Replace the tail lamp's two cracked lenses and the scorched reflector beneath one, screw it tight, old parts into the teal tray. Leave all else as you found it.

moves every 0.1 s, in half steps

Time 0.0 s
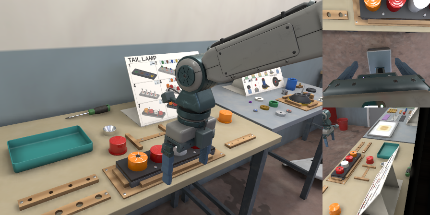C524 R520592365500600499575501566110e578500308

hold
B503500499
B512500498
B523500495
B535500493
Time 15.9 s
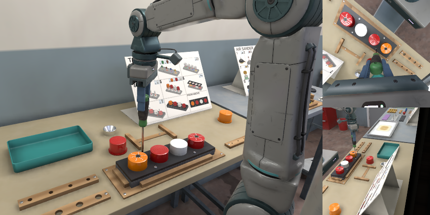C524 R491576415500600500476500403031e547500349

R500506500500422500500
R499506498500404500500
R499506498500402500500
R501506497500402500500
R502506499500400500500
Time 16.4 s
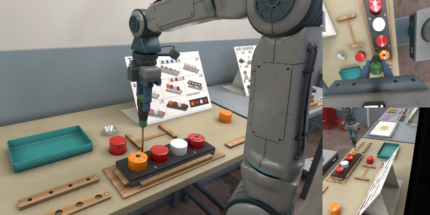C524 R491576414500600500555501417031e547500348

R502504499499400498500
R502504499499402498500
R502504499499402498500
R502504499499408498500
R502504499499442498500
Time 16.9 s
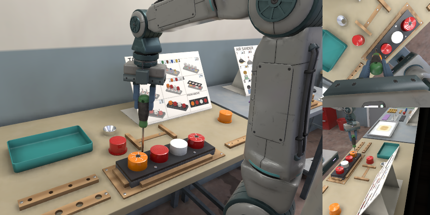C524 R492576414499600500600501491031e548500348

R500504500497478499500
hold
hold
R500496500
R498488501500508500500
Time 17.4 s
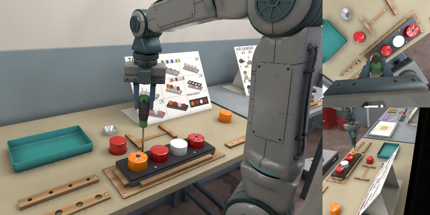C524 R492576414500600500600500501031e548500348

R498488501500548500500
R500494500500590500500
R500498500500610500500
R498500501501614502500
R498500501501614502500
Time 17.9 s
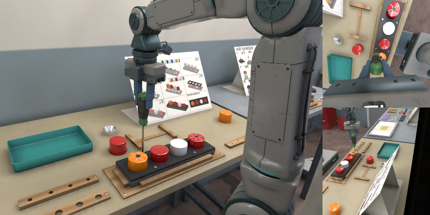C524 R491574414500600500579500439031e547500348

R500500500499612503500
R501500502501614502500
R501500502500606500500
R500508500500566500500
R500516500500516500500
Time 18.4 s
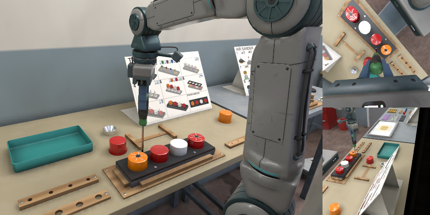C524 R491574415500600500492500400031e547500348

R500512500500456500500
R500506500500408500500
R500506500499386498500
R500506500499380498500
R500506500500380500500
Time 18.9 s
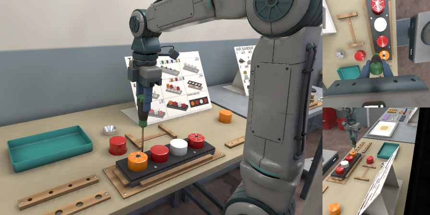C524 R491576415500600500552500414031e547500349

R502506499500380500500
R500506500500380500500
R500506500501380497500
R500506500501380497500
R501506502499380498500
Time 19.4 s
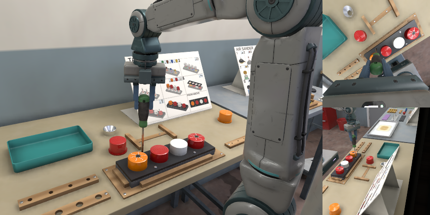C524 R492576414500600500598500519031e547500348

R501506502499380498500
R501506502499380498500
R500506500500380500500
R501506502500380500500
R500506500502380499500
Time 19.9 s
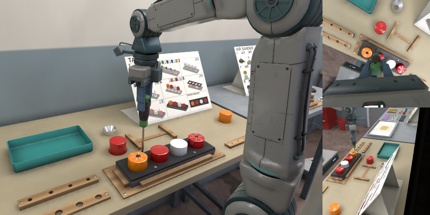C524 R492576415500600500528500596031e547500349

R498506501501380497500
R499506503499380498500
R499506503499380498500
R500506500500380500500
R500506500500380500500
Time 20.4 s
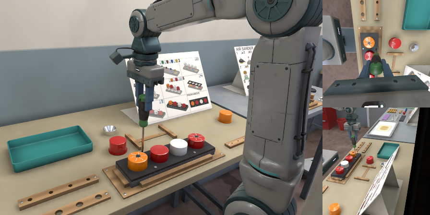C524 R492576415500600500427500568031e547500349

R498506501500380500500
R498506501499388498500
R498506501500428500500
R500506500
R500506500500494500500
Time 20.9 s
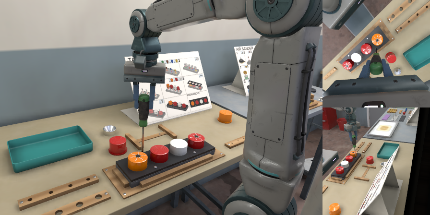C524 R492576415500600500400500500031e547500349

hold
R500504500
R500496500
R500488500500508500500
R501488502500548500500
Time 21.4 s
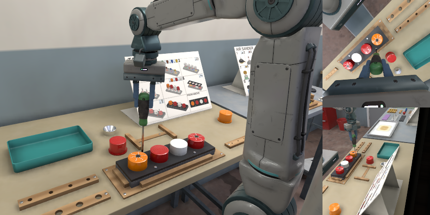C524 R492574415500600500400500506031e547500348

R503494501500592500500
R500500500500614500500
R500500500501618502500
R502500499501616502500
R502500499500616500500
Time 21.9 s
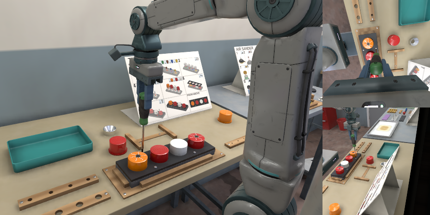C524 R492574415500600500456500590031e548500348

R501500497500618500500
R499500498500618500500
R500498500501618502500
R500500500501618502500
R502500499498618501500
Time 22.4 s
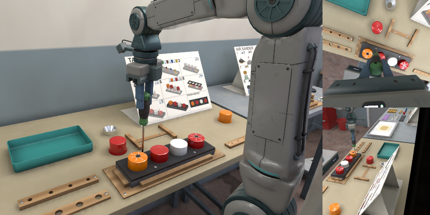C524 R492574415500600500560500580031e547500348

R499500498498618501500
R497500499501618502500
R499500498501618502500
R500498500501618502500
R500500500500618500500
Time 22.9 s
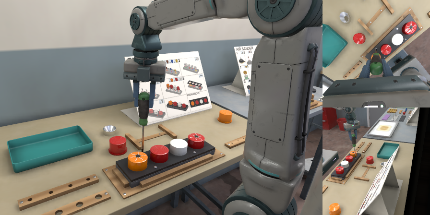C524 R492574414500600500598500482031e548500348

R498500501500616500500
R498500501501616502500
R500500500501618502500
R500500500501618502500
R500498500501618502500
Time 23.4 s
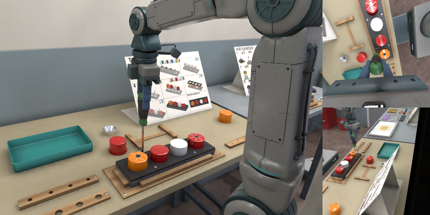C524 R491574415500600500529500404031e548500348

R500500500499610503500
R500508500500568500500
R500516500500516500500
R500512500500456500500
R500508500499408498500
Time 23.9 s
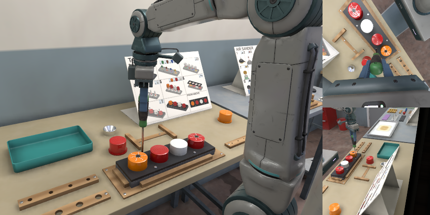C524 R491576414499600500511501401031e547500348

R500508500499386498500
R500508500499380498500
R502508499499380498500
R500508500499380498500
R502508499499380498500
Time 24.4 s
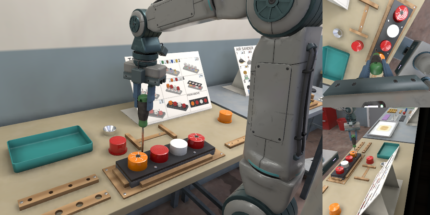C524 R491576414500600500594500465031e547500349

R503508501499380498500
R501506502499380498500
R501506502499380498500
R501506502502380499500
R501506502502380499500
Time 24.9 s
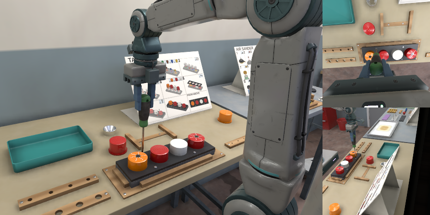C524 R492576414500600499581500559031e547500349

R501506502502380499500
R499506503499380498500
R499506503500380500500
R499506503502380499500
R500506500502380499500
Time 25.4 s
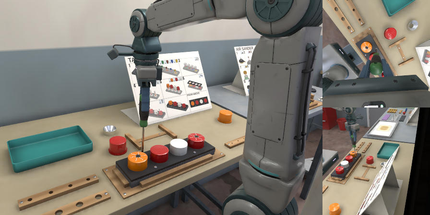C524 R492575415500600500473500596031e547500349

R498506501500380500500
R499506503500380500500
R498506501500380500500
R498506501500380500500
R498506501500388500500
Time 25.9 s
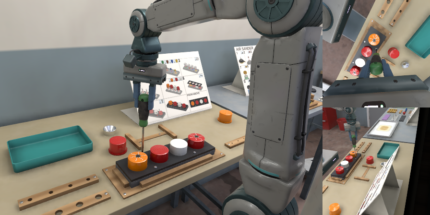C524 R492575415500600500405500530031e547500349

R498506501500430500500
R500506500500474500500
R500506500500494500500
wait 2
R500498500
R500490500500506500500
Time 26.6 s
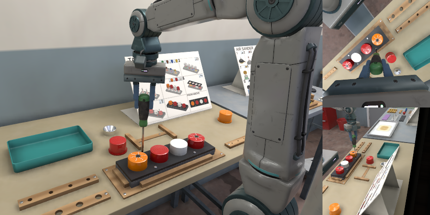C524 R492575415500600500400500500031e547500349

R500488500500548500500
R500494500500592500500
R501498502500612500500
R503500501500618500500
R502500499501618502500
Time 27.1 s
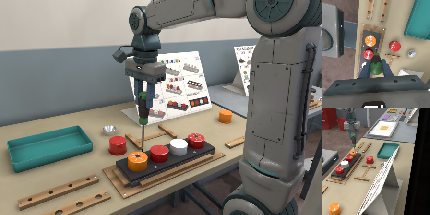C524 R492574415501600500429500571031e547500349

R501500497501618502500
R499500498500618500500
R500500500500618500500
R500500500501616502500
R501500497501616502500
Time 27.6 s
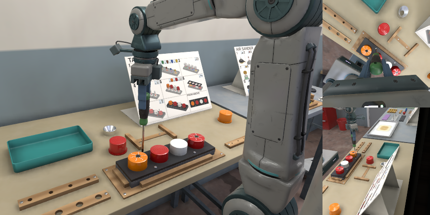C524 R492574415501600500531500595031e547500348

R501500497499618503500
R499500498498618501500
R500498500500618500500
R498498501500618500500
R497500499501618502500
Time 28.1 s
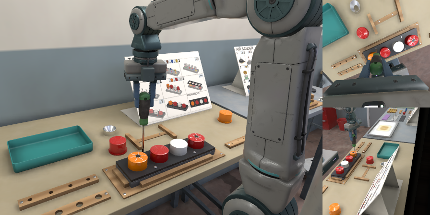C524 R492574414500600499597500526031e547500348

R500500500501618502500
R500500500501618502500
R498500501501618502500
R498500501501618502500
R500500500501618502500
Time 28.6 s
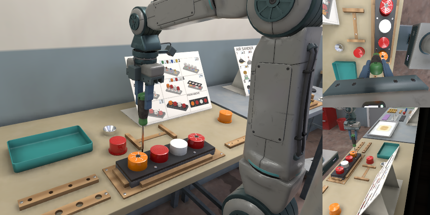C524 R491574415500600500558500419031e548500348

R500500500499618503500
R500500500498608501500
R500508500500568500500
R500516500502518499500
R500512500500456500500
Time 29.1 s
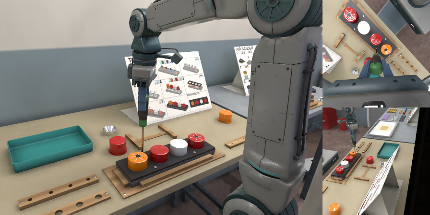C524 R491575415499600501489501401031e548500348

R500508500499406498500
R500508500499384498500
R502508499499380498500
R502508499499380498500
R500508500499380498500
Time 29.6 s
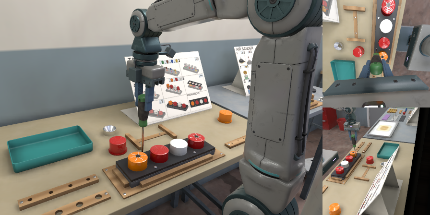C524 R491575414499600500577501436031e548500348

R501508502499380498500
R501508502499380498500
R503508501500380500500
R501508502502380499500
R501508502501380497500
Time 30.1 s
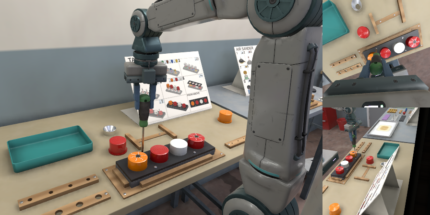C524 R492575414500600500592501540031e547500348

R499508503501380497500
R501508502500380500500
R501508502500380500500
R499508503500380500500
R499508503502380499500
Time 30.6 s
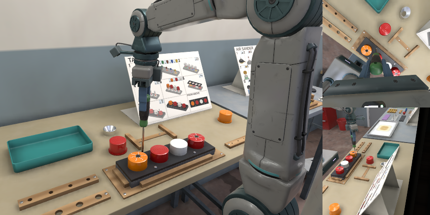C524 R492575415500600500506500600031e547500349

R499508503500380500500
R499508503500380500500
R498508501500380500500
R498508501502380499500
R498508501500380500500
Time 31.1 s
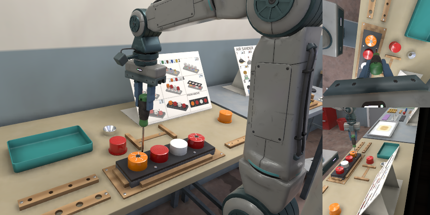C524 R492575415500600501413500550031e547500349

R498508501499388498500
R498508501500430500500
R500508500500474500500
hold
hold
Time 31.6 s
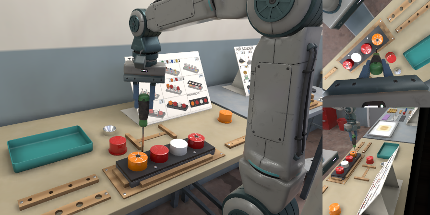C524 R492575415500600501400500500031e547500349

R499498503
R501490502500506500500
R501488502500548500500
R502492499501592502500
R500498500501612502500
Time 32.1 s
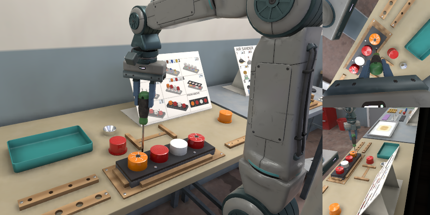C524 R492574415500600501406500534031e547500348

R502500499500616500500
R502500499498618501500
R500500500499618503500
R502500499501618502500
R501500497500618500500
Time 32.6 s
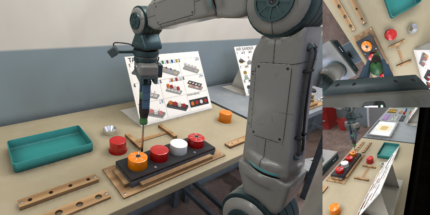C524 R492574415500600500488500599031e548500348

R499500498500618500500
R499500498500618500500
R499500498501618502500
R500500500501618502500
R500500500499616503500
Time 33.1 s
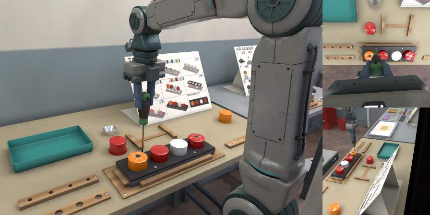C524 R492574414500600500583500556031e548500348

R500500500498616501500
R499500498500618500500
R497500499501618502500
R497500499501618502500
R500498500501618502500
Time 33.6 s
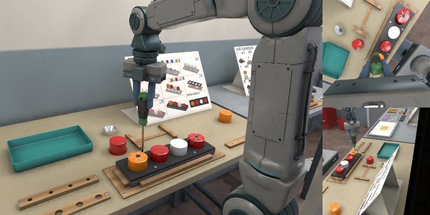C524 R491574414500600500587500451031e548500348

R498500501500618500500
R500500500500618500500
R499500503501618502500
R501500502501610502500
R500508500501568502500
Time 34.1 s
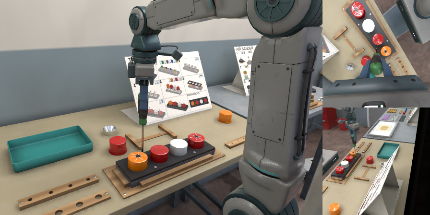C524 R491574415500600500498500400031e547500348

R500516500500516500500
R500512500500456500500
R502508499499408498500
R502508499499384498500
R502508499499380498500
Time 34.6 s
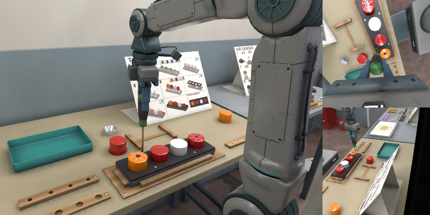C524 R491575414499600500542501409031e548500348

R502508499499380498500
R500508500499380498500
R501508502501380497500
R501508502501380497500
R501508502499380498500
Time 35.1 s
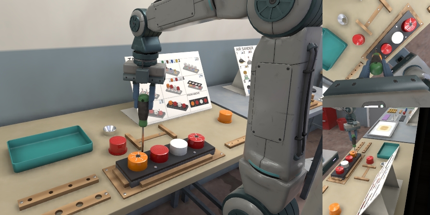C524 R491575414500600500600500497031e547500349

R501508502499380498500
R501508502502380499500
R501508502502380499500
R501508502502380499500
R499508503500380500500
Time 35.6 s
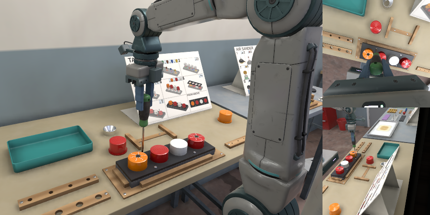C524 R492575414500600499548500588031e547500349

R499508503500380500500
R499508503502380499500
R498508501502380499500
R498508501500380500500
R499508503500380500500
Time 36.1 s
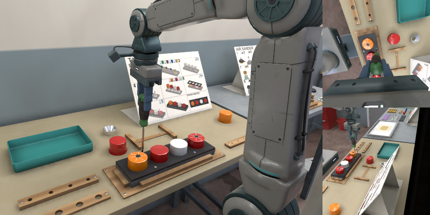C524 R492575415500600500443500582031e547500349

R498508501500380500500
R496508500500380500500
R496508500499388498500
R498508501500428500500
hold
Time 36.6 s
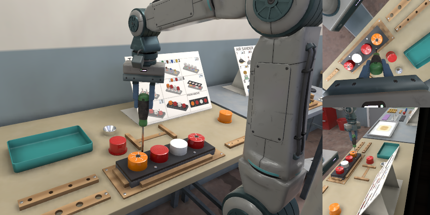C524 R491575415501600501400501502031e547500349

R500508500498494501500
hold
hold
R500498500
R501490502500506500500
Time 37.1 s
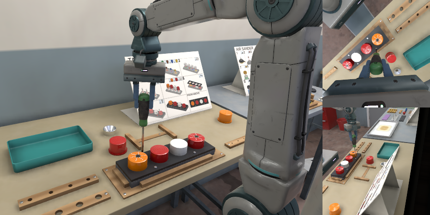C524 R492575415500600501400500499031e547500349

R501488502500548500500
R502494499501594502500
R502498499501614502500
R502500499500616500500
R502500499500616500500
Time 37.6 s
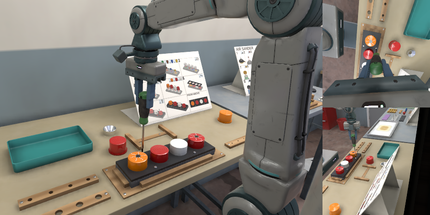C524 R492574415500600501422500563031e548500348

R500500500500618500500
R502498499501618502500
R499500498501618502500
R499500498499618503500
R499500498498618501500
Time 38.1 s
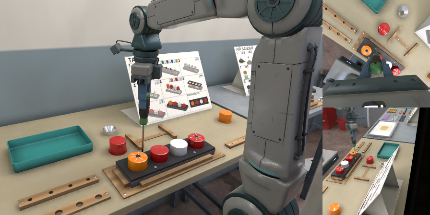C524 R492574415500600500521500598031e548500348

R502500499500618500500
R499500498500616500500
R499500498501616502500
R497500499501618502500
R497500499501618502500
